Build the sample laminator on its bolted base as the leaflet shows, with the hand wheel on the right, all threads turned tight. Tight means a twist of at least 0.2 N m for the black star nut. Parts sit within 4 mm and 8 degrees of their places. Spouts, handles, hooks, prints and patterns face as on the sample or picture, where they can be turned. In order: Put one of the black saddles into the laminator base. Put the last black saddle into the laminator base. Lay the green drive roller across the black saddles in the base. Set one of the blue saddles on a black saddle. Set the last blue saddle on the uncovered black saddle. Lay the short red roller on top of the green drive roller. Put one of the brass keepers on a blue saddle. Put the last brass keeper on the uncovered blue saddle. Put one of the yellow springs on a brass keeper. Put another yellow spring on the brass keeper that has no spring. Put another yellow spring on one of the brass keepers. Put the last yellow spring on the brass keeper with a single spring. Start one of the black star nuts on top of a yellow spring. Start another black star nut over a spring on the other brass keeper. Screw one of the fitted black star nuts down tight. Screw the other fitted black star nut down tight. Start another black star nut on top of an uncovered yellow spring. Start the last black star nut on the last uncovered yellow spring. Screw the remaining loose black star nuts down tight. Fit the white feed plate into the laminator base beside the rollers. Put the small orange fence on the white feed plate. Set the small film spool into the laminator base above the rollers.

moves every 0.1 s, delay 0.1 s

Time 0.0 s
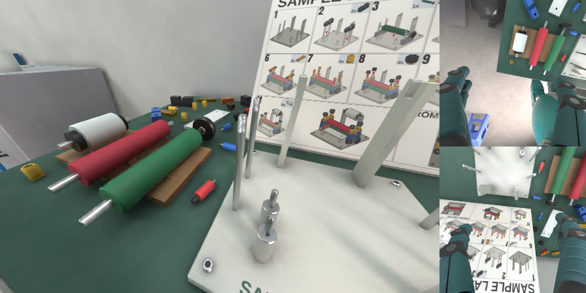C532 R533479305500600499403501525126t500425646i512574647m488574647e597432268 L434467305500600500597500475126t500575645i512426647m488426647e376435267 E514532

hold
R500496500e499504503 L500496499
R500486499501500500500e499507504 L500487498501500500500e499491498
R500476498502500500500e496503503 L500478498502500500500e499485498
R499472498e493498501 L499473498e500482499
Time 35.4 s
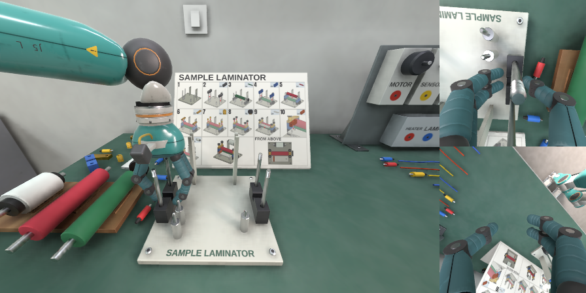C526 R598514294499600501429500429045t500468646i512530646m488530646e636456229 L475559307501599487400501500031t500525645i512477647m488477647e410488279 E500526

Lt500501500i500499500m500499500
hold
hold
Lt500499500
L499499500
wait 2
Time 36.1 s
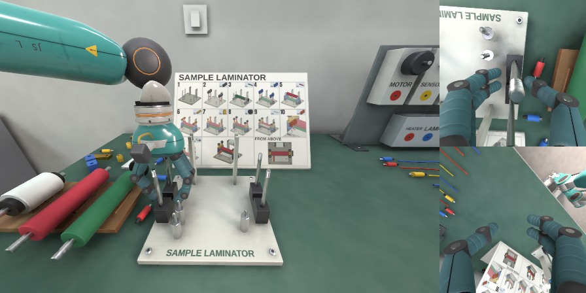C526 R598514294499600501429500429045t500468646i512530646m488530646e636456229 L475559307501599488400501500035t500527645i512474646m488475646e409488279 E500526

hold
L500495501
L500488501
L500477500
L500468500
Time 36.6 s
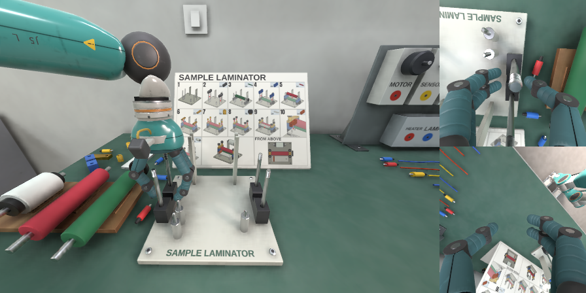C526 R598514294499600501429500429045t500468646i512530646m488530646e636456229 L475556307501599488400501500035t500526645i512474646m488475646e409487279 E500526

L499459501
L496456501t500505500i500495500m500495500e495473500
L490458501501501500500t500510500i500490500m500490500
L481466501502501500500
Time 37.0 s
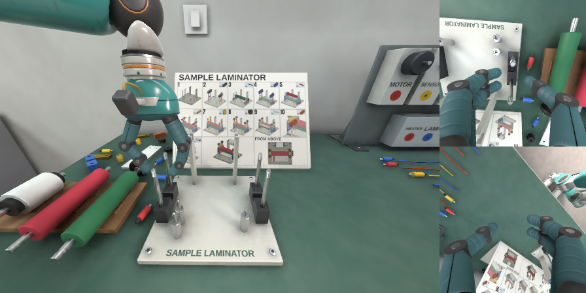C526 R598514294499600501429500429045t500468646i512530646m488530646e636456229 L474539307501599488400501500036t500527645i512474646m488474646e407478279 E500526

L472484501503501500500
L466502501504501501500m500497500
L463521502504501501500
L463533502504501500500
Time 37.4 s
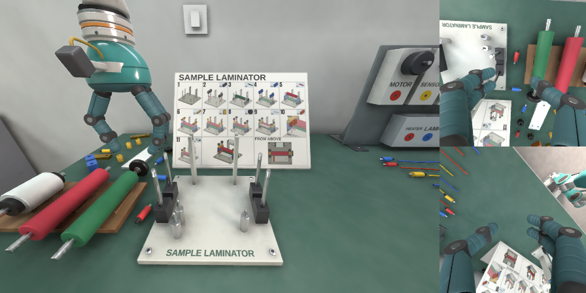C526 R598514294499600501429500429045t500468646i512530646m488530646e636456229 L463532308501600493400501502054t500536645i512465646m488465646e398472274 E500526

L465536501504501500500
L470532501504501501500
L479523501503501501500
L488514500
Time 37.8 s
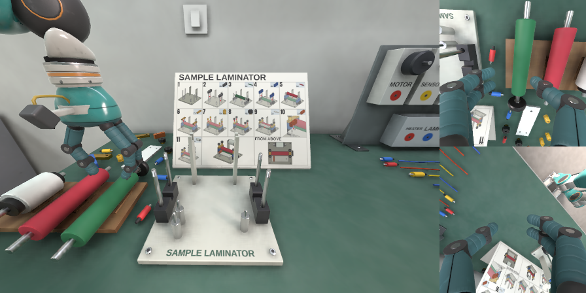C526 R598514294499600501429500429045t500468646i512530646m488530646e636456229 L448546309500600498400500503054t500536645i512465646m488465646e388477266 E500526

L494506500
hold
hold
hold
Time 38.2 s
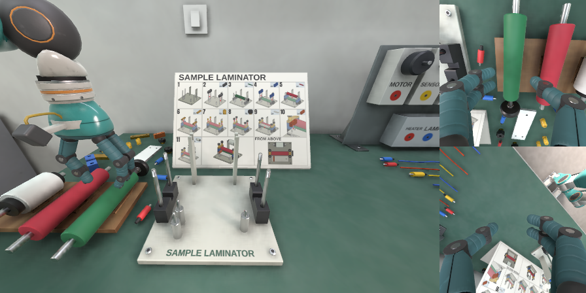C526 R598514294499600501429500429045t500468646i512530646m488530646e636456229 L445549309500600500400500503054t500536645i512465646m488465646e386478264 E500526

hold
L501507500
L501515500
L500523499500501500500
L500525499t500496500i500504500m500504500
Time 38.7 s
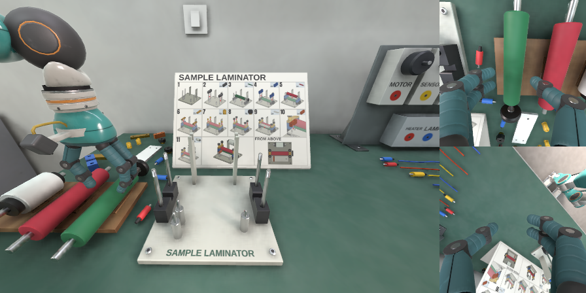C526 R598514294499600501429500429045t500468646i512530646m488530646e636456229 L445554309500600500400500504054t500536645i512465646m488465646e387480264 E500526

L500519499i500505500m500505500
L500510500t500496500
L500505500t500496500i500505500m500505500
L500503500t500496500i500505500m500505500
